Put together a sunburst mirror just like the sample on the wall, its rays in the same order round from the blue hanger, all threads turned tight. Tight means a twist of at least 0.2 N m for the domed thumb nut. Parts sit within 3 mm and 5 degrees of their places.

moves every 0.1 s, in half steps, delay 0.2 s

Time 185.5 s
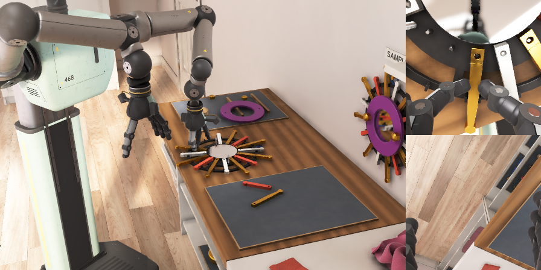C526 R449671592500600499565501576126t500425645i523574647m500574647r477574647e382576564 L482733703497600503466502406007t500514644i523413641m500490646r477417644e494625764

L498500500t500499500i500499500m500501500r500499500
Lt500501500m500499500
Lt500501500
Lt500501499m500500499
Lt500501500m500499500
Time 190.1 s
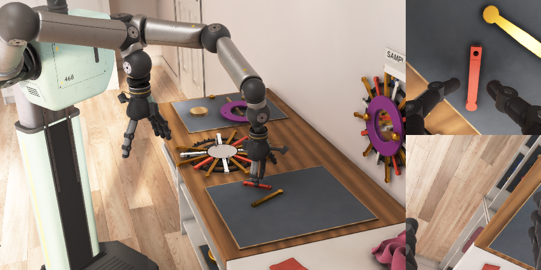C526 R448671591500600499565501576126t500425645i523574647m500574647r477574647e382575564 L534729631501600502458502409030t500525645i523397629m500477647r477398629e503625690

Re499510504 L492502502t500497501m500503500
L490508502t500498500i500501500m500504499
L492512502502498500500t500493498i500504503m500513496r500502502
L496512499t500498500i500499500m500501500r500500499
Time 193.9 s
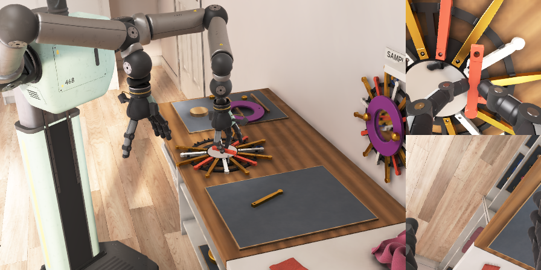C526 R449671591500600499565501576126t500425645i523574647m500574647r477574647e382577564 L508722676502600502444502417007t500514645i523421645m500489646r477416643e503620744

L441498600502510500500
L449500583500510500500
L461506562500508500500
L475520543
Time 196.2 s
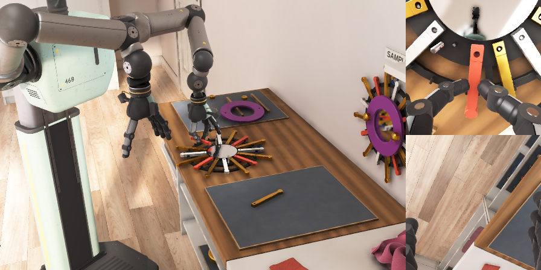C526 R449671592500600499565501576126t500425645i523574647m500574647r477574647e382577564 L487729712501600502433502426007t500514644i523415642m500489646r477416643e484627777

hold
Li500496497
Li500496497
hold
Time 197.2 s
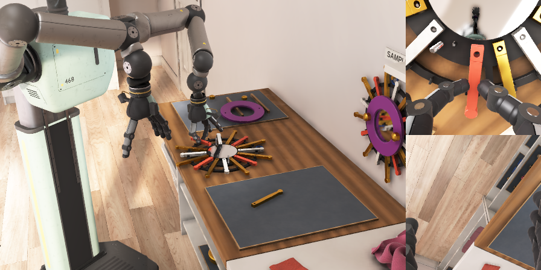C526 R449671591500600499565501576126t500425645i523574647m500574647r477574647e382577564 L487730712501600502433502426007t500514645i523404635m500489646r477417644e484627777

L498506498
L498506500
L498506500
L498504498
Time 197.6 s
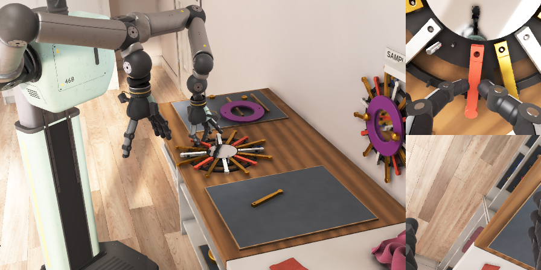C526 R449671591500600499565501576126t500425645i523574647m500574647r477574647e382577564 L487732712501600502433502426007t500514644i523404635m500489646r477417644e485627776

L498502498
hold
hold
L498500500t500491497i500497498m500515494r500498499
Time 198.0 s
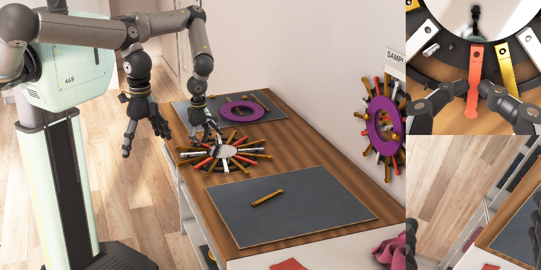C526 R449671591500600499565501576126t500425645i523574647m500574647r477574647e382577564 L487733712501600502433502426007t500514644i523404635m500489646r477417644e485627776

Lt500497499i500499499m500505498r500499500
Lt500501500i500501501m500499500
hold
L498498500t500502500i500499499
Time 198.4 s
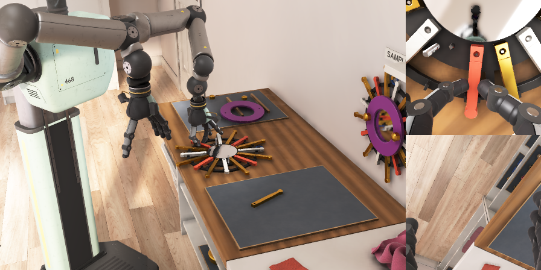C526 R448671591500600499565501576126t500425645i523574647m500574647r477574647e382577564 L487733712501600502433502426008t500514645i523403634m500488647r477417644e485627776

L498496500i500499499m500500499r500501501
L498486500t500504500i500498498m500497499r500496497
L498474498t500508500i500496497m500492499r500491494
L502458489500496500500t500510500i500492494m500491500r500486490
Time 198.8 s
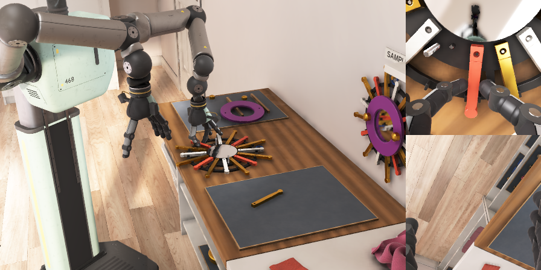C526 R449671591500600499565501576126t500425645i523574647m500574647r477574647e382577564 L487733713501600502433502426012t500516645i523406637m500486647r477416643e485627776

L506450480500490500500t500506500i500493494r500488492
L517460459500482500500i500494495r500486489
L526474436500474500500
L538488413500466500500
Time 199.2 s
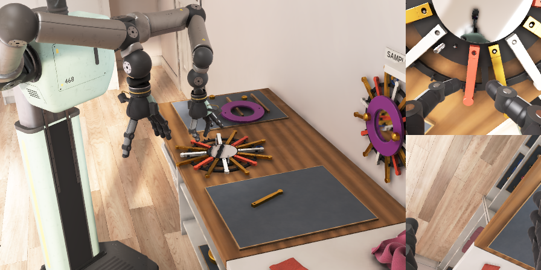C526 R448671592500600499565501576126t500425645i523574647m500574647r477574647e382577564 L488725710501600502436502423027t500524645i523402633m500479646r477408638e485626776

L545496399500462500500i500497497
L545498393500460500500e558486388
L548496386500460500500r500496496e553486381
L550496386500460500500i500497497e543492383
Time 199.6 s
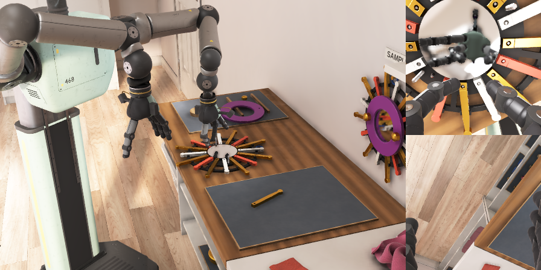C526 R449671591500600499565501576126t500425645i523574647m500574647r477574647e382577564 L497722690501600502459502409029t500524645i523399630m500477646r477401633e497624759

L548498388500460500500e532498388
L548498388500460498500r500498498
L550498386500460498500
L550496386498460498500i500497497e504488382
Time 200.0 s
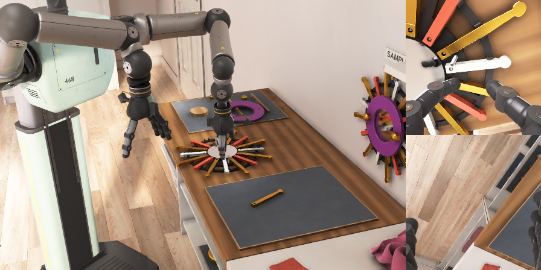C526 R449671591500600499565501576126t500425645i523574647m500574647r477574647e382576564 L507722669500600503485503401029t500524645i523400631m500477646r477401633e506622734

L550498386498460498500r500498498e497486380
L551494390500460498500
L548498388500460500500
L546502395500462500500
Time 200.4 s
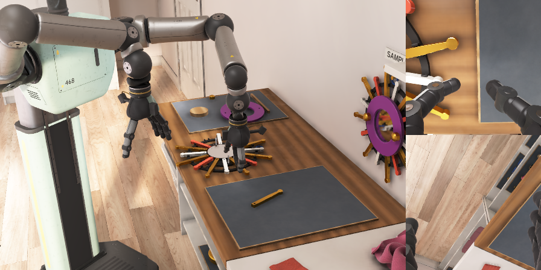C526 R449670591500600499565501576126t500425645i523574647m500574647r477574647e382577565 L520722641499600502519502402029t500524645i523399631m500477646r477403634e507621709

L545504401500462498500e451518368
L537514420500466498500e441522376
L530522434500470498500e429538379
L524524451500478498500e425548396
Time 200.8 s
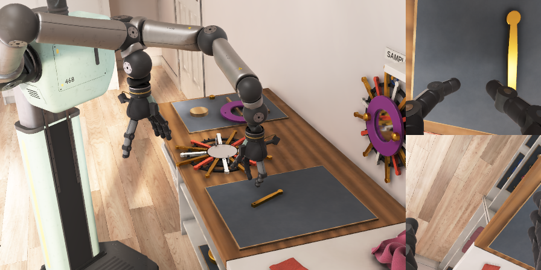C526 R449671591500600499565501576126t500425645i523574647m500574647r477574647e382576564 L530724618498600503547503412029t500524645i523399631m500477646r477404635e500624681

L515520468500486498500e428552420
L509510484499492496500e450544450
hold
hold
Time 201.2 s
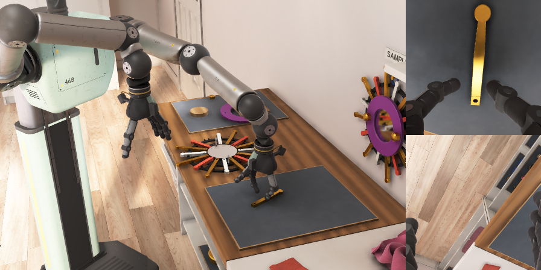C526 R448671591500600499565501576126t500425645i523574647m500574647r477574647e382576564 L535728608498600503559503419029t500524645i523399631m500477646r477404635e485633659

L497498505
hold
hold
hold
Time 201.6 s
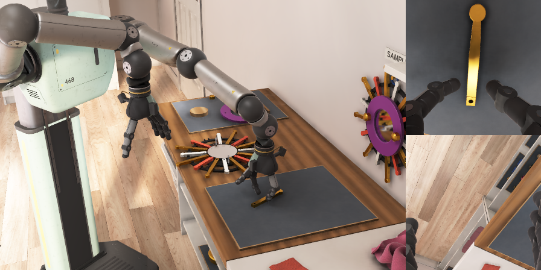C526 R448671591500600499565501576126t500425645i523574647m500574647r477574647e382576564 L535729608499600502560502420029t500524645i523399631m500477646r477404635e483635657

hold
L494502510498498500500t500499500i500498498m500501500r500493494
L492506510
L494512508498498500500t500495499i500499499m500507498r500495496
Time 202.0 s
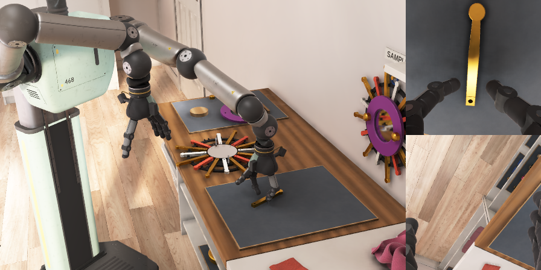C526 R448671591500600499565501576126t500425645i523574647m500574647r477574647e382576564 L535729607499600502560502420029t500524645i523399631m500477646r477404635e483635657

L495514505t500498500i500497498m500502500r500496496
L495514505t500497499m500504499r500498498
L493510506t500493498i500500499m500509497r500501500
L495504505500500500500t500500501i500498498m500499501r500497497
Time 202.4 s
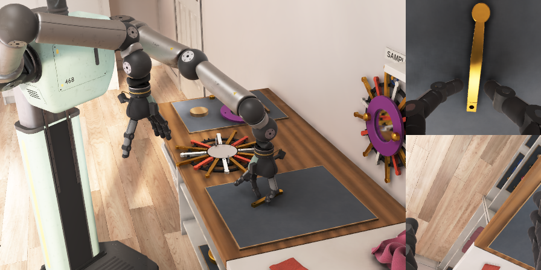C526 R448671591500600499565501576126t500425645i523574647m500574647r477574647e382576564 L535731608499600501561502420022t500521644i523400632m500481645r477400631e484636658

Lt500496499i500501501m500505499r500497498
Lt500503502i500498499m500495503r500498498
Lt500504501m500497501r500496496
Lt500505502i500499499r500497497
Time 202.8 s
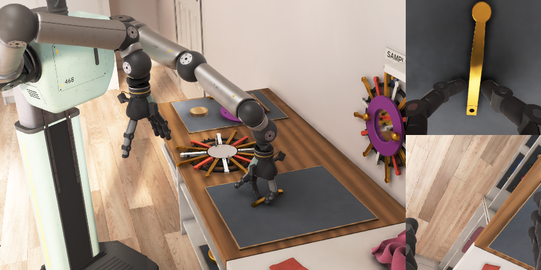C526 R448671591500600499565501576126t500425645i523574647m500574647r477574647e382576564 L535733608498600501561502420016t500518644i523398630m500485645r477401632e483638657

Lt500505502
L495500503t500499501m500503500
Lt500497501
L493500504500502500500t500496500m500504500
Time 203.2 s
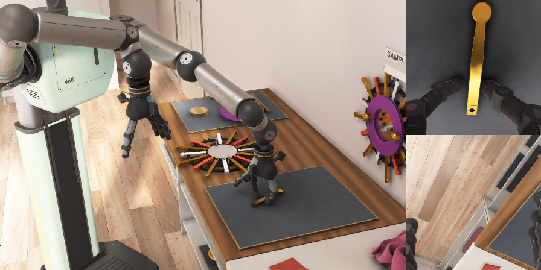C526 R448671591500600499565501576126t500425645i523574647m500574647r477574647e382576564 L535733608498600501561502421020t500519644i523398629m500481646r477398630e483638657

L493500506t500496500m500504500
Lt500495500m500504500
Lm500504500
Lt500496500m500504500
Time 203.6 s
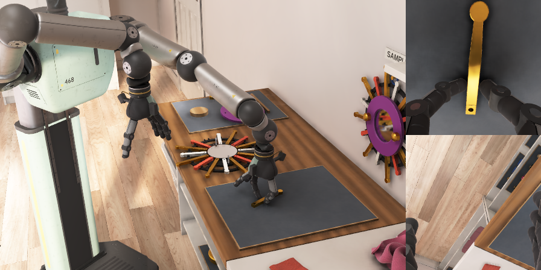C526 R448671591500600499565501576126t500425645i523574647m500574647r477574647e382576564 L535733608499600501560501420014t500517645i523397629m500485646r477398629e483638657

Lt500497499i500501501m500506498
Lt500491496i500505504m500515493r500504504
Lt500485493i500506505m500523488r500506505
Lt500484492i500506505m500523488
Lt500484492i500506505m500524488r500506505
L494494508t500484493i500506505r500506505
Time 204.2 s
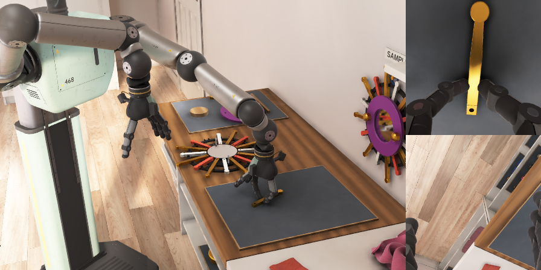C526 R448671591500600499565501576126t500425645i523574647m500574647r477574647e382576564 L535733608499600501560501420008t500514645i523401632m500488646r477400632e483638657

L494484508t500485493i500507505r500507505
L491470516502494500500i500507504
L486454530502488500500i500506504
L481448543500484500500i500506504r500505503e571442584
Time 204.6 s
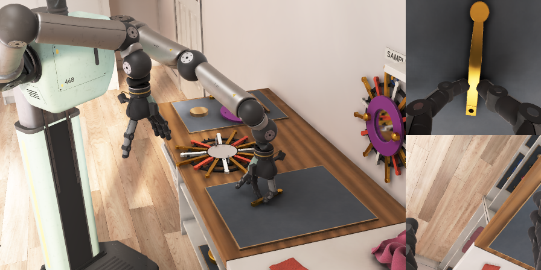C526 R448671591500600499565501576126t500425645i523574647m500574647r477574647e382576564 L535732608498600501560502420007t500513644i523406637m500488646r477406636e483636658

L476456563500478500500i500507504r500506503e569454605
L467474581500470500500i500503502r500506503e559472614
L463486597498466502500e551478622
Re506502501 L459494606498464502500i500501500r500505502e537470617
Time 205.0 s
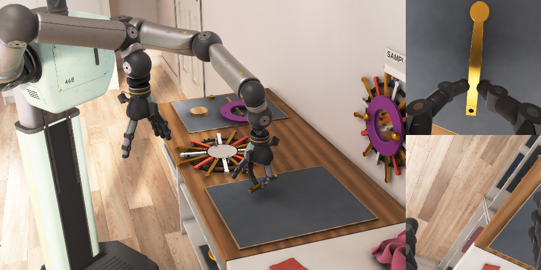C526 R448671591500600499565501576126t500425645i523574647m500574647r477574647e382577564 L532723617499600502569502428007t500513644i523415642m500488646r477414641e498626676

L453500616500462502500i500500499r500505502e525478617
L451500618500460502500
L455500617500460502500i500502501
L455500617500460502500i500505502
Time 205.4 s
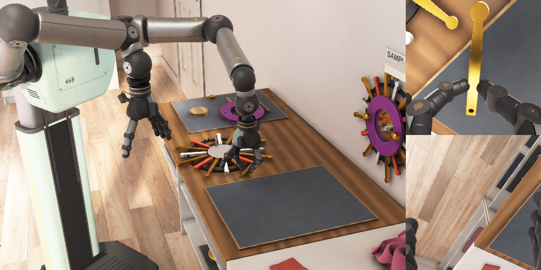C526 R449671591500600499565501576126t500425645i523574647m500574647r477574647e382577564 L524721639499600501586501449007t500513644i523418643m500488646r477420644e507620704

L457498615500462502500
L457500615500462502500
L457500615500460502500
Re504502501 L456498613500462502500e465504607
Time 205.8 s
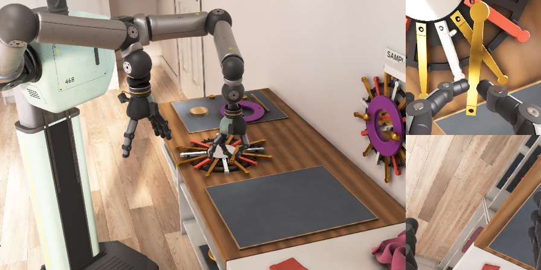C526 R449671592500600499565501576126t500425645i523574647m500574647r477574647e382577564 L515721664499600500597501477007t500513644i523421644m500488646r477422645e507621731

L457498615502462502500e454504605
L457498615502460502500e443508608
L458498610500462502500
L460500604500464500500
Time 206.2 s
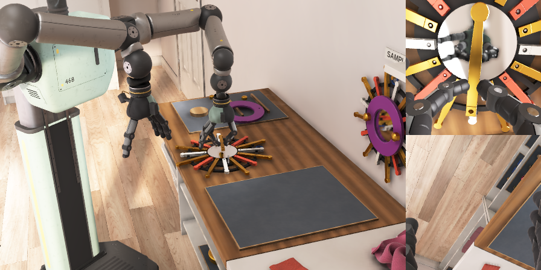C526 R449671592500600499565501576126t500425645i523574647m500574647r477574647e382577564 L506722689498600500600502506007t500513644i523422645m500488646r477422645e498623757

L465502590500466500500
L473506570500472500500
L482518545502480500500
L489530525502488502500
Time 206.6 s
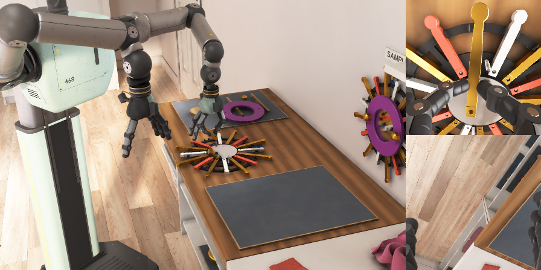C526 R448671592500600499565501576126t500425645i523574647m500574647r477574647e382577564 L497722711498600499594502533007t500513644i523422645m500488646r477422645e482626779

L496530509
L498524502
hold
L496502501
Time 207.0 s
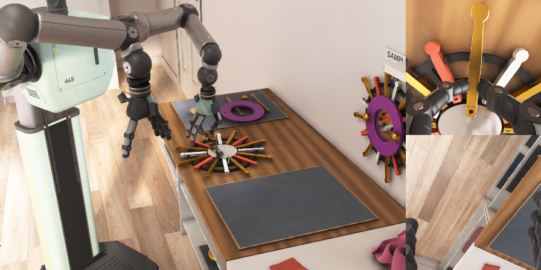C526 R449671591500600499565501576126t500425645i523574647m500574647r477574647e382577564 L495727718498600500590502543007t500513644i523422645m500488646r477422645e478627783

hold
hold
Li500493497r500494497
Li500490495r500490495
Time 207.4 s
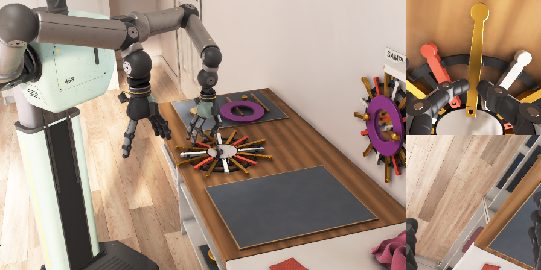C526 R448671592500600499565501576126t500425645i523574647m500574647r477574647e382577564 L495729718498600500590502543007t500513644i523422645m500488646r477422645e478627782

Li500490495r500490495
Li500490494r500490494
Li500490494r500490494
Li500491493r500491493
